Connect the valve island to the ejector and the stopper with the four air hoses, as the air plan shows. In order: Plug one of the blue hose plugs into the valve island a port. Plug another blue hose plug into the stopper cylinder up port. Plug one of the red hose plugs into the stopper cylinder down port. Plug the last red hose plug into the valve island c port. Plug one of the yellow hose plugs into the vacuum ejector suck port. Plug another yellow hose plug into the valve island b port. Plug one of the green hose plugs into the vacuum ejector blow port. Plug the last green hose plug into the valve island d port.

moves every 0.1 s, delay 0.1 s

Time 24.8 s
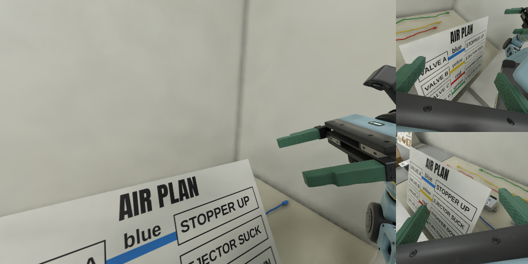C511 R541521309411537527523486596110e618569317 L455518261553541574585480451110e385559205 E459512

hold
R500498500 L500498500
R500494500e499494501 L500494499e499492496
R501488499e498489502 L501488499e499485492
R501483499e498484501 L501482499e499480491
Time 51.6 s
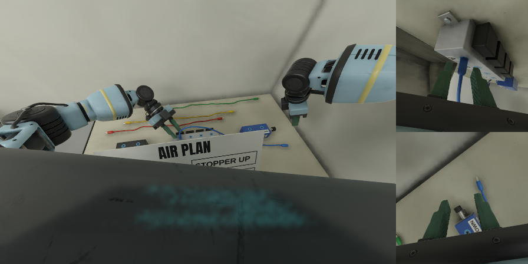C555 R600606341546589497478508403039e619527288 L476628337561563453557506582029e396571306 E506555

L485481514496496507500
L487483512495494511506
L488486510494493514500
L488489507493493515506
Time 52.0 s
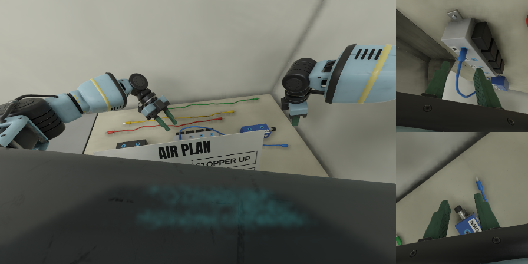C555 R600606341546589497478508403039e620527288 L470620343557567453551516585040e395565308 E506555

L487492504494493516500e501483505
L484494502495492516507e499482504
L481495500495492517500
L478496497495492517507
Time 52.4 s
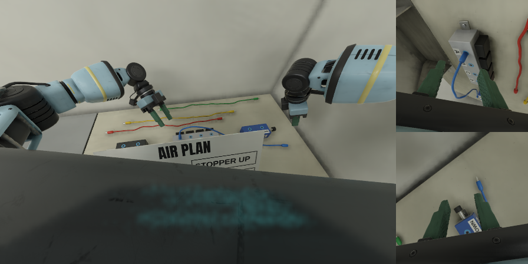C555 R600606341546589497478508403039e619527288 L463616345546575453534534588053e395558310 E506555

L476497495495493517500
L474498494496493517507
L471499492497493517500
L469500489497493517507
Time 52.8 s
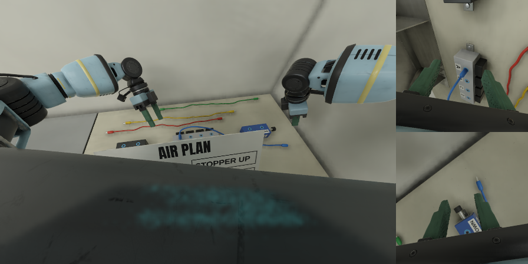C555 R600606341546589497478508403039e619528288 L453614343531582452513546588067e392553309 E506555

L466501487497493518500
L464502486498493518508e486488491
L463502484498493518500
L461503482498493518508
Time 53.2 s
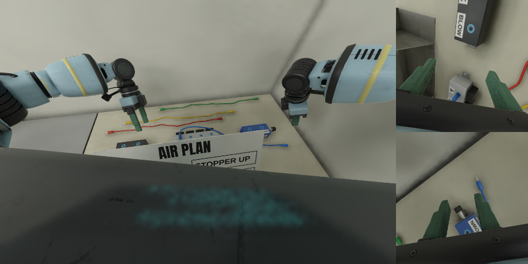C555 R600606341546589497478508403039e619528288 L438614338513586451490550586082e386548305 E506555

L459504480499494518500
L456505478500494518507
L455506477500494518500
L454506476500494518503e482495480
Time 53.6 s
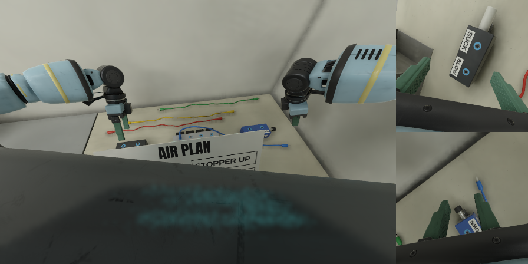C555 R600606341546589497478508403039e620527288 L420616329495587451468545583097e378546298 E506555

L453507474500494518500
L451507473501494518500
L450509471502495518500
L451508471502496517500
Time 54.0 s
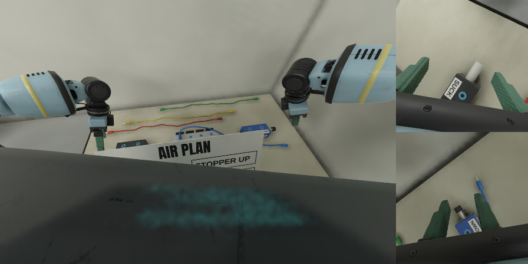C555 R600606342546589497478508403039e619528288 L399619317476583450449533579100e370545287 E506555

L451508470503496517500
L452508471504497517500
L455508472503498516500
L460507475503498514500
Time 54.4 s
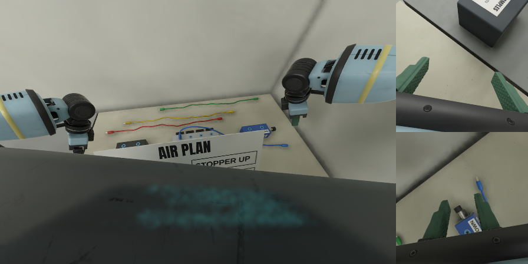C555 R600606341546589497478508403039e619528288 L378622304458577452438515577100e362547273 E506555

L471505481503499511500
L482503488502500507500
L491501495501500503500
hold
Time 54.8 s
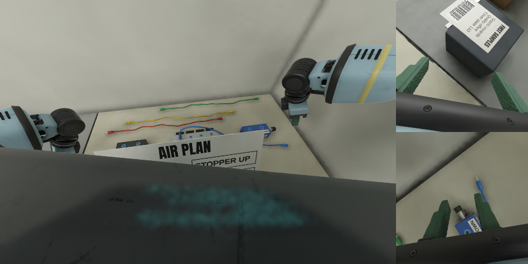C555 R600606342546589497478508403039e620528288 L365624295446571454436501577100e358548264 E506555

L500500500
hold
L500500500500500500510
hold
hold
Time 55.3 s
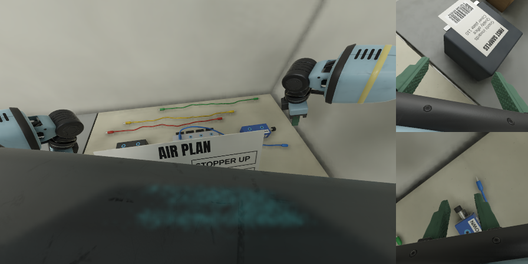C555 R600606341546589497478508403039e619528288 L364624294446570454436501577102e358548263 E506555

hold
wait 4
R501504498499499499505
R501510495498497497518
R502519491497494495500e501515503
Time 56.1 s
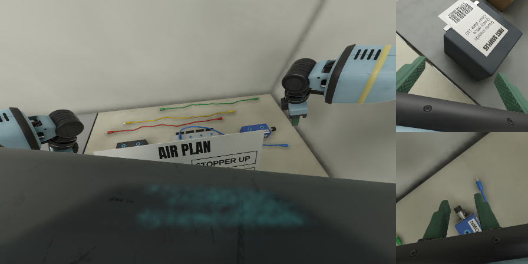C555 R600607341546589497479508403040e619528288 L364624294446570454436501577110e358548263 E506555

R504526488496492493514e502521503
R505532486495492492500
R504531488496492493500
R503524491497493494500e497516504
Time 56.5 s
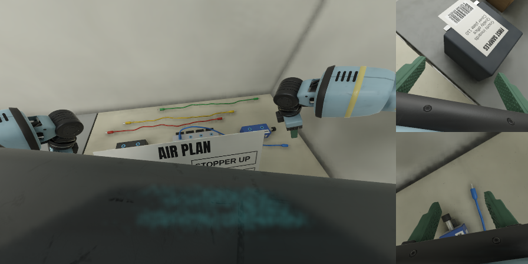C555 R601617336555584497490503401068e619535290 L364624294446570454436501577110e358548263 E506555

R501515494498495496500
R500507497
R500503499499500500500
hold
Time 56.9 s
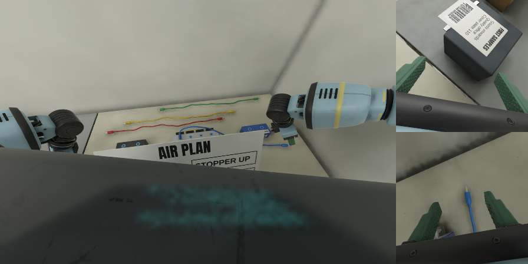C555 R602625333560580499498501400068e618540291 L364624294446570454436501577110e358548263 E506555

hold
R502506500500500500491
R505514499500501500468e502511499
R508525497e502518499
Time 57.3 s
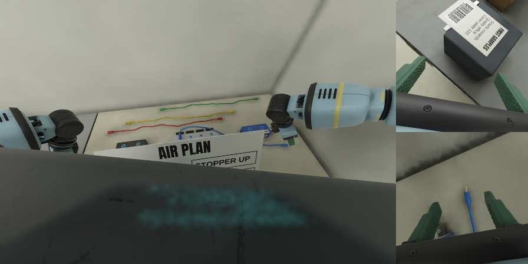C555 R603626334560580498497500400066e618541291 L364624294446570454436501577110e358548263 E506555

R510531496500501500478e502523498
R508529497501501500500e501521498
R505523498
R502515499
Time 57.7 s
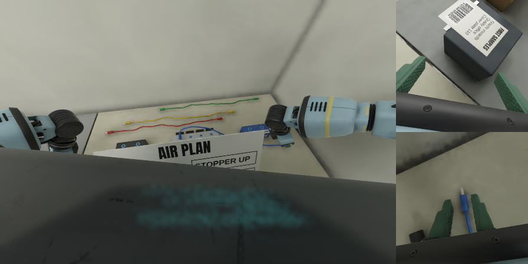C555 R606638332560580497495500400029e619549291 L364624294446570454436501577110e358548263 E506555

R501509500
R500504500
R500501500
R500500500500500500470
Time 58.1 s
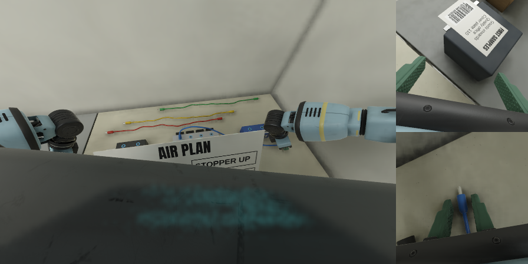C555 R607642332560580497495500400029e618552291 L364624294446570454436501577110e358548263 E506555

hold
hold
hold
hold
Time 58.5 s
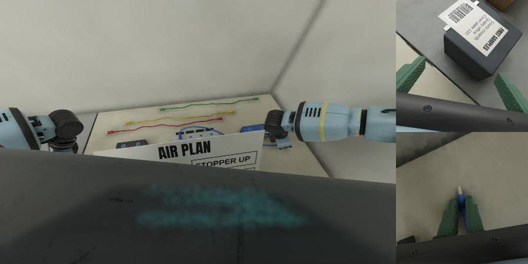C555 R607642332560580497495500400012e618552291 L364624294446570454436501577110e358548263 E506555

hold
R498495500499501502500 L503499506501501500500
R495489500497501504500 L507498514501503500500
R490480502495502507500 L512497526501506500500e508495524
R485474503493503510500 L517496537502508499500
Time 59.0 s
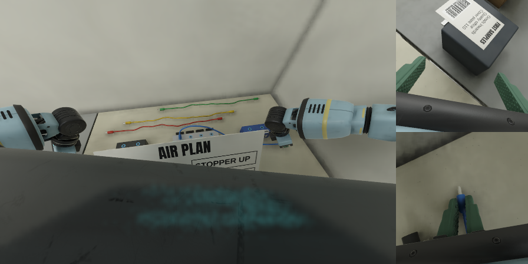C555 R605639332557582494494497400012e619551291 L366624298444571456438500579110e359548265 E506555

R481470505492504513500 L522493546503509499500
R478470505492504516500 L525493548503510499493
R476473507493503517500 L528492549504512499500
R475477508494503517500 L530491548504512499488
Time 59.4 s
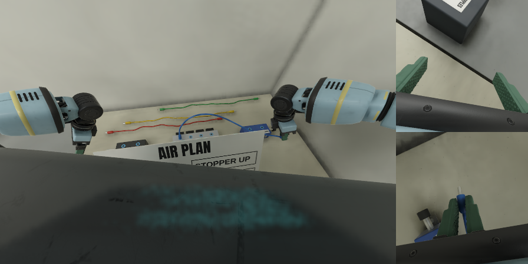C555 R596626334537591482491484402012e620545290 L375621319440573468450497587103e365546280 E506555

R475481508495503518500e498495502 L532491546503512499500e524494533
R475484509496503518500 L534490545503512498485e526493531
R476487510498503518500 L537490542504512498500e526494528
R476490509499503519500 L540491538504513499480
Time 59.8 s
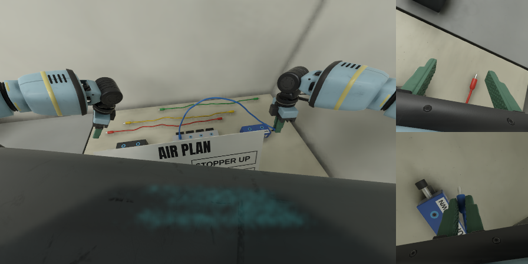C555 R585618338511596474492475404012e619543290 L390617340437576483467494594077e376544295 E506555

R478493508500502518500 L543491533503513499500
R480494509501502518500 L546492527502511497481
R481497509502503518500 L548497514501510496500
R482500509503504518500 L548501500500508496496e522499515
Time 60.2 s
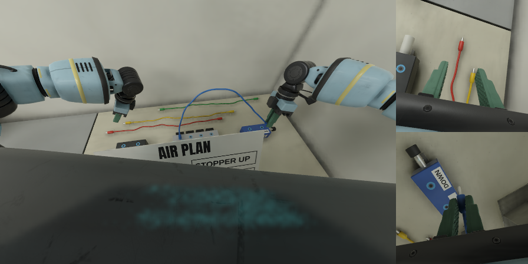C555 R575615342483595474496473404012e620546290 L409613353438578497484491598044e388543307 E506555

R484501508504504518500 L540505487499504495500
R485502508505504518500 L530508479497501495500
R486504507506504517500 L518509479497499497500
R489505506507504517500e509513489 L509506484498499498500
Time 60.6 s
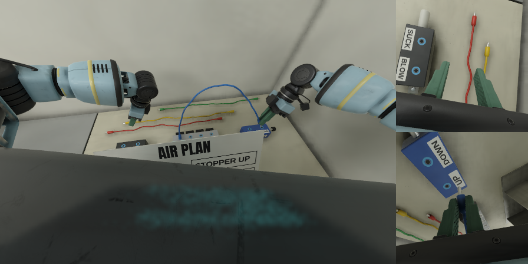C555 R568616345456588481497478402012e622552287 L425616348443582498489494599040e395544311 E506555

R491507506507504517500e509513487 L503503491
R493508505508505516500
R495509504509505516500 L500501500
R497510503509505515500
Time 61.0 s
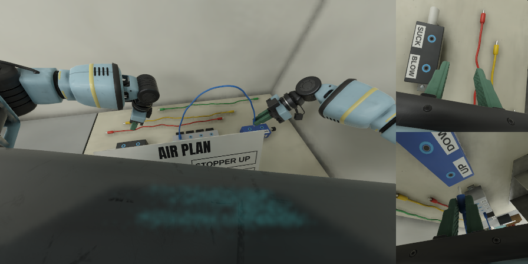C555 R564619348435576495495488401012e626558282 L427617344444583497488495599040e395545311 E506555

R498510503508505514500
R499509502507505512500
R500507501506504508500
R501505500504503504500
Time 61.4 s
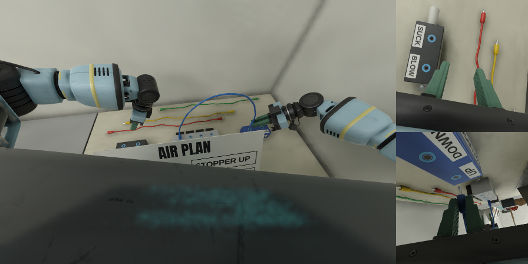C555 R563623349421561508489498401012e629566275 L427617344444583497488495599040e395545311 E506555

R500502500502501502500
hold
hold
hold
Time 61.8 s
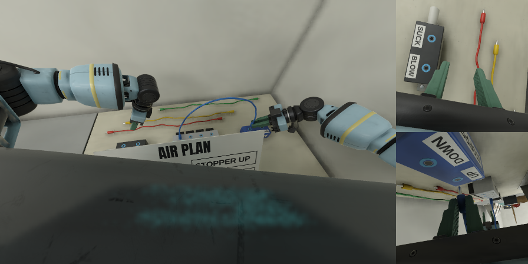C555 R563623349420559511487501401012e630568273 L427617345444583497488495599040e395545311 E506555

R500503500499500500500
R501506500
R501509499
R500509500499501500500
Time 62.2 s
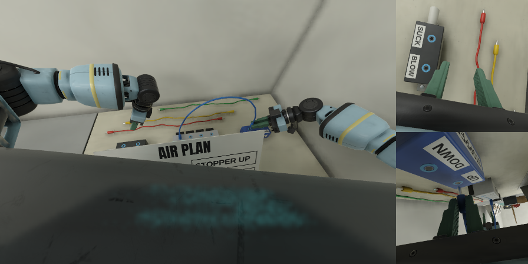C555 R564625349420559510487500401012e629569273 L427617345444583497488495599040e395545311 E506555

R500508500
R500506500500500500500
hold
hold
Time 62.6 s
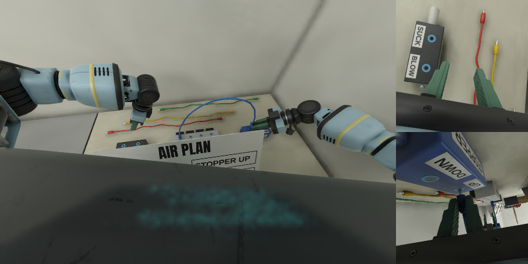C555 R564627349419558511486500401012e628571274 L427617345444583497488495599040e395545311 E506555

hold
R500506499
R500508499
R500510499
R500510499
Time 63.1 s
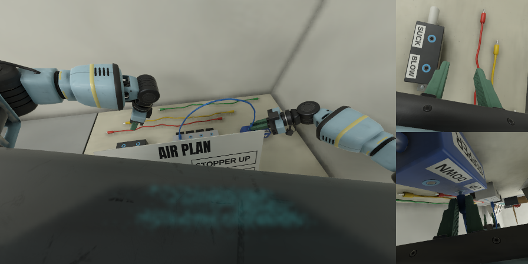C555 R564628349419558511487500401012e628571274 L427617345444583497488495599040e395545311 E506555

R500512499e498501503
R500514499
R500514499
R500511499
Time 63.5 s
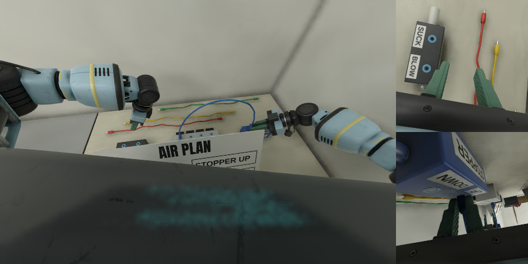C554 R564630350418557511486500401012e628572274 L427618345444583497488495599040e395545311 E506555

hold
hold
R500508499
R500504499
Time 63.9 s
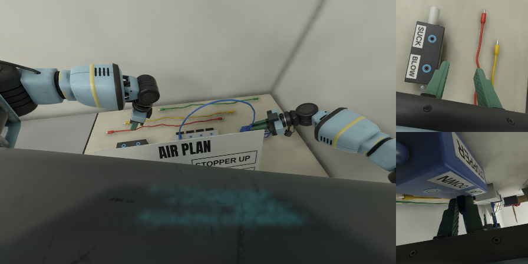C554 R564630350418557511487499401012e627572275 L427617345444583497488495599040e395545311 E506555

R500501499
R500498499
hold
hold
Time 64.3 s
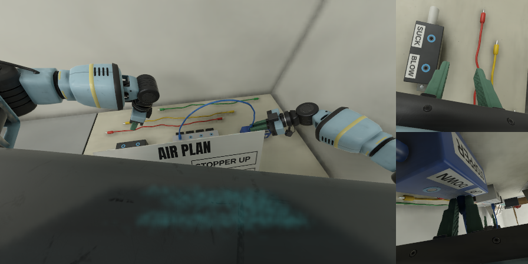C555 R564630349420559511486499401012e628571273 L427617344444583497488495599040e395545311 E506555

hold
hold
R500500499500500500500
hold
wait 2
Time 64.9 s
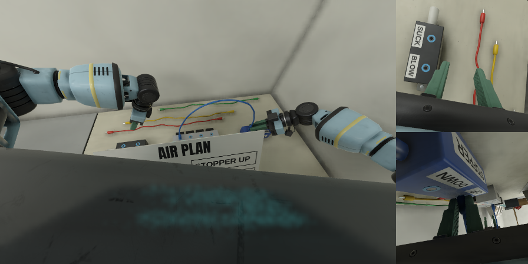C555 R564630349420559511486500401012e628571274 L427617344444583497488495599040e395545311 E506555

R500500500500500500500
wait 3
R500500500500500500518
hold
hold
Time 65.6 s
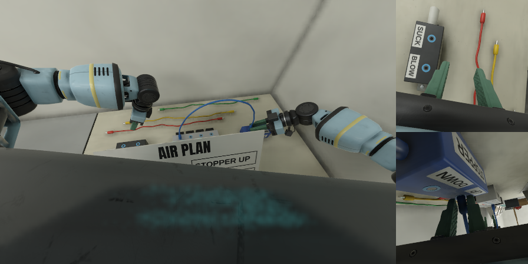C555 R564630349420559511486500401023e628571274 L427617345444583497488495599040e395545311 E506555

hold
L500500500
R502497499500500499500
R505492498499500497500
R509486499498500493500
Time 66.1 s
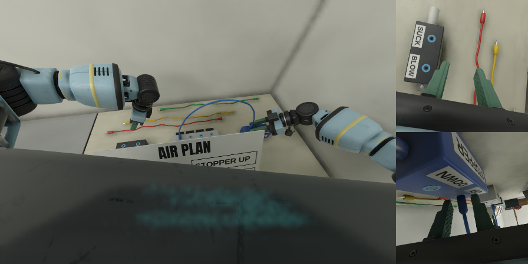C555 R564630349420560511486500401030e628571274 L427617344444583497488495599040e395545311 E506555

R512483499498500489500
R514483498498500485500
R514485498497499483500
R511488501496497483500
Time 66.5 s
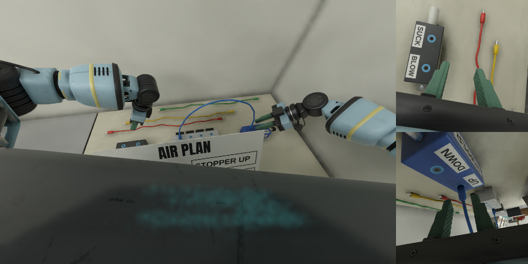C555 R569623348431572509486500401030e631563273 L427617345444583497488495599040e395545311 E506555

R508491505495496484503
R505494509494493485500e484484525
R502496513493490487504
R496497515492488488500
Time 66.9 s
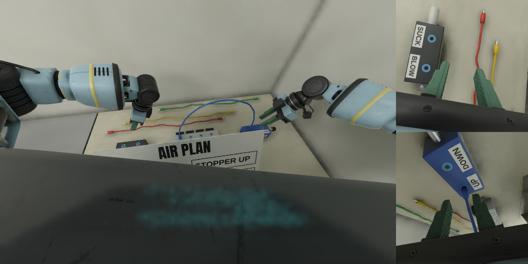C555 R573619350450587500492496400033e628555280 L427617345444583497488495599040e395545311 E506555

R492498514492487488505
R487497514494488487500
R483497513494488486505
R479497511496488485500
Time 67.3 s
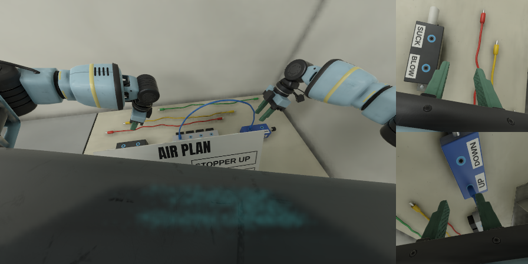C555 R570617357469593483509485402042e613552295 L427617344444583497488495599040e395545311 E506555

R474498510498489484504
R471499509500490484500
R469499509501490484504
R468500508504490485500e458492514
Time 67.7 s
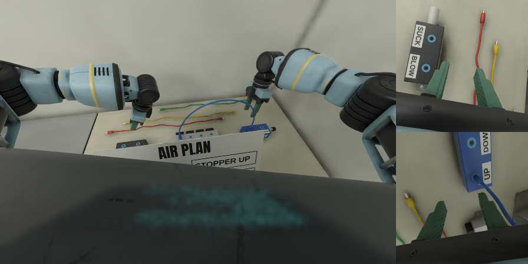C555 R559617361495597476521477405051e593549306 L427617345444583497488495599040e395545311 E506555

R467503507506489486500e461492510
R469505507508489487500
R471506508510489487500
R473508508511489489500
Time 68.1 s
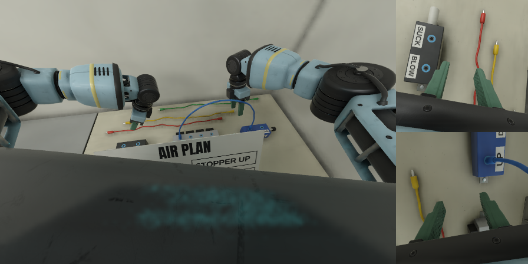C555 R546618365520597485531479407055e576547311 L427617345444583497488495599040e395545311 E506555

R475510509511488490500
R480512509511488491500
R483514510512487493500
R486514510512488495500
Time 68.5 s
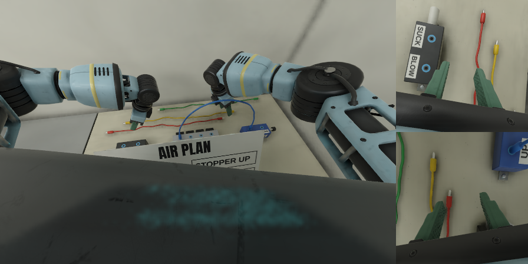C555 R535622369536593506545488411055e565547311 L427617345444583497488495599040e395545311 E506555

R489514509511489496500
R493511507509491497500
R496507505506494498500
R498504503503496499500
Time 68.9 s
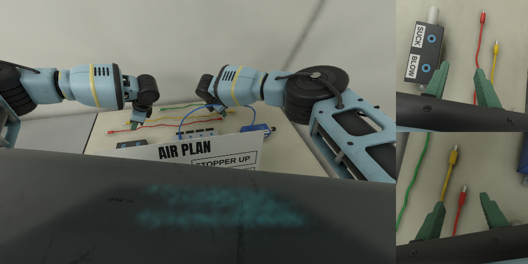C555 R530628372539588527559499419055e562549311 L427617345444583497488495599040e395545311 E506555

hold
hold
hold
R501505501500501500497
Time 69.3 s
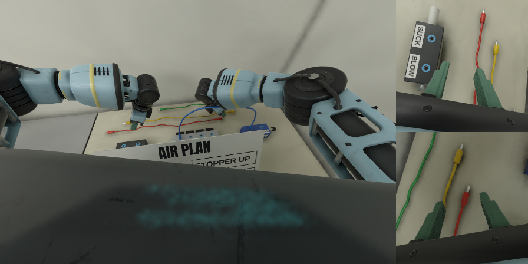C555 R530629373539587531561500421055e562550311 L427617345444583497488495599040e395545311 E506555

R503512502500501499489e494505500
R504520502500501499500
R505524502501502499487
R504523502
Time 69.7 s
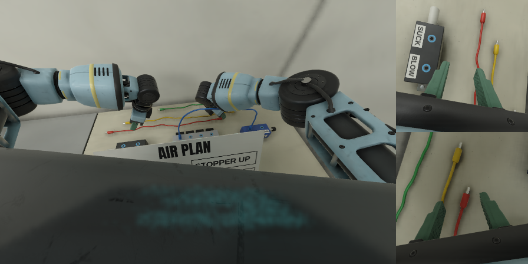C555 R531634374540586530560500420055e560552311 L427617344444583497488495599040e395545311 E506555

R502519501500501500500
R501513501
R500507500
R500503500
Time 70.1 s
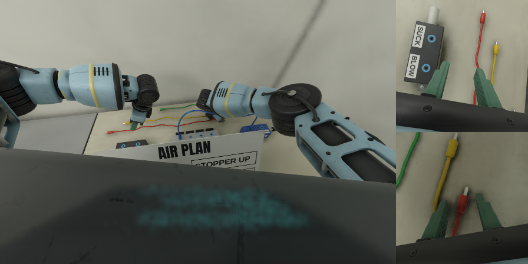C555 R532642374541586530559500419042e557559310 L427617344444583497488495599040e395545311 E506555

hold
hold
R500500500500500500460
R500500500500500500460
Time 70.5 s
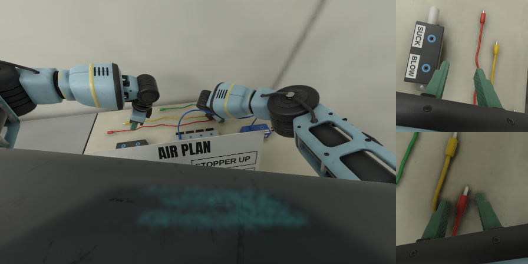C555 R532643374541586530559500419042e557560310 L427617344444583497488495599040e395545311 E506555

R500500500500500500462
hold
hold
hold
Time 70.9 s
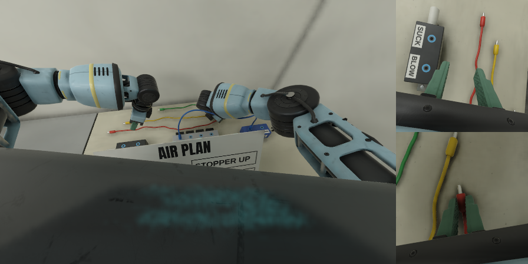C555 R532643374541586530559500419012e557559310 L427617344444583497488495599040e395545311 E506555

hold
hold
R501497502501501501500 L505499501499501500500
R501493503503503503500 L511499503499504500500
R503487506505506505500 L520498506498508501500
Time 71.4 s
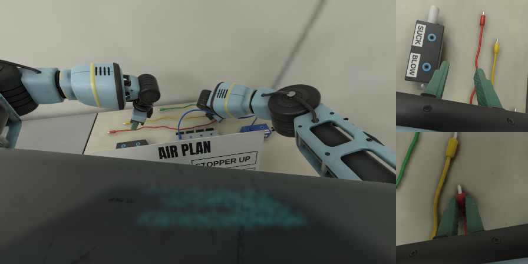C555 R532642375540586530558502418012e558559310 L428617345444583497490496599040e396545311 E506555

R504482508506509506500 L527496507496510502500
R505478510508511508500 L531496507496511502500
R506476510509512509500 L531496507497512501500
R507477509509513510500e516482501 L523497505497509501500e522494508
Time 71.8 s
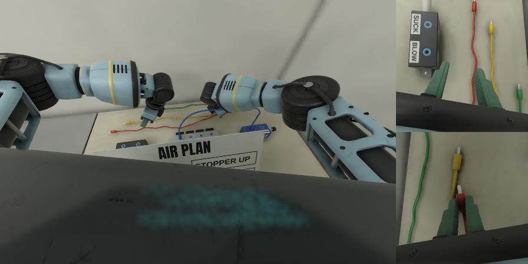C555 R534634378536587534545516412012e563554311 L440615348442581502505501600040e405545316 E506555

R508477509509513510500 L514498504498506501500e516491505
R509479508509513510500 L506499502
R509482506509513510500 L502501500
R510482506509513510500
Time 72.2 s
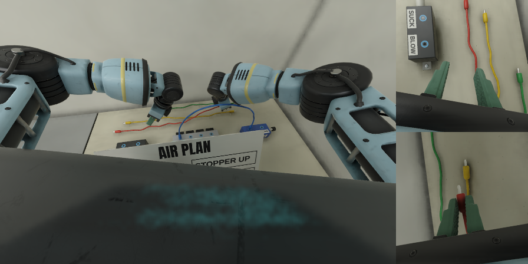C555 R537624382530587540523534409012e570547311 L445615350441581504513504599040e412543319 E506555

R512483506508513510500
R513485504508513510500
R513486503508513510500
R513487502508513510500
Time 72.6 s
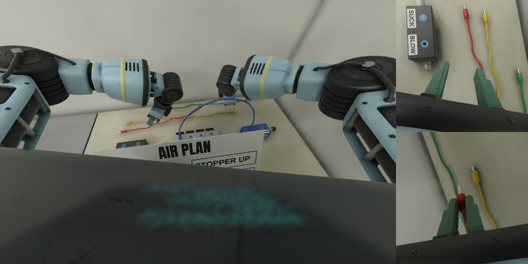C555 R542617384526585545498548412012e579544310 L445615350441581504513504599040e412543319 E506555

R514489501508513510500
R514491500509513510500
R514491499508513510500
R515492498508513511500
